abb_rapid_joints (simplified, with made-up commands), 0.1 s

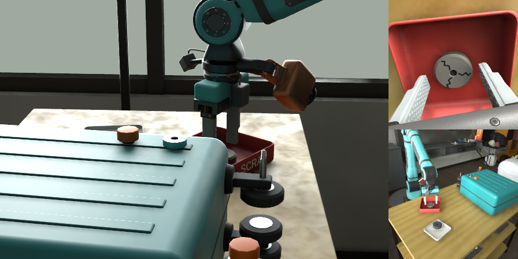R joints 20 3 113 0 63 -165, 618 -202 39, 0 0 -100, -58 -82 0, 67. Camera 717 856 463, -4 -94 -35, -100 5 0
MoveAbsJ [19.9,3.4,113.3,-0.1,63.2,-164.5], v10, fine, tool0;
g_MoveTo 66.8;

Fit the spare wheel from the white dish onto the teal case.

MoveAbsJ [20.2,4.1,109.7,-0.1,66.1,-164.8], v150, fine, tool0;
